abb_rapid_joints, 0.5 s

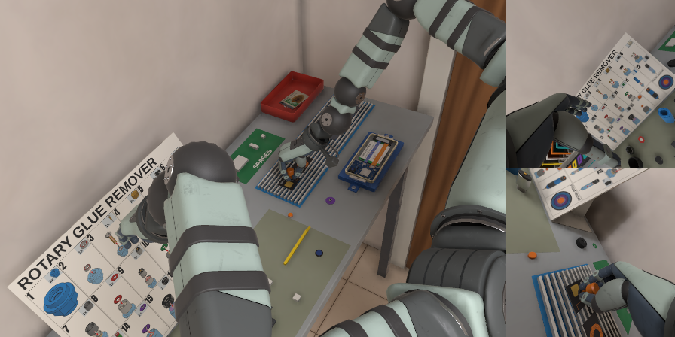R joints 106 28 24 104 -1 24 -52, 518 -156 34, 4 4 -100, 91 41 5, 0, tips 13 34 103, 21 48 106, 5 40 103, -8 36 47. L joints 147 62 57 121 72 0 -34, 468 293 331, 0 0 -100, -100 0 0, 81, tips 13 10 103, 18 -89 104, 3 -89 105, -11 -90 102. Torso joints 826. Base. Camera 90 513 879, 45 -54 -71, -83 -54 -11
T_ROB_R: MoveAbsJ [106.0,28.0,24.0,103.7,-0.8,23.7,-52.1], vmax, fine, tool0;
T_ROB_R: g_MoveTo 0.0;
T_ROB_R: Set_thumb [12.7,34.5,103.2];
T_ROB_R: Set_index [21.1,47.5,105.9];
T_ROB_R: Set_middle [4.6,40.2,103.3];
T_ROB_R: Set_ring [-8.4,36.3,46.7];
T_ROB_L: MoveAbsJ [147.5,62.3,56.5,120.8,72.2,-0.4,-34.2], vmax, fine, tool0;
T_ROB_L: g_MoveTo 80.6;
T_ROB_L: Set_thumb [12.6,10.3,103.3];
T_ROB_L: Set_index [17.7,-89.0,104.3];
T_ROB_L: Set_middle [3.4,-89.5,105.3];
T_ROB_L: Set_ring [-10.6,-90.1,102.1];
Set_torso [826.2];
Set_base [0.0,0.0,0.0];

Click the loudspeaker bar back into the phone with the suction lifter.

T_ROB_R: MoveAbsJ [103.3,26.8,24.1,101.3,-1.6,24.0,-52.2], vmax, fine, tool0;
T_ROB_R: Set_thumb [13.9,42.7,100.4];
T_ROB_R: Set_index [19.8,42.9,104.4];
T_ROB_R: Set_middle [4.9,38.0,102.4];
T_ROB_R: Set_ring [-8.4,35.6,47.2];
T_ROB_L: MoveAbsJ [147.4,62.2,56.5,120.7,72.2,-0.4,-34.3], vmax, fine, tool0;
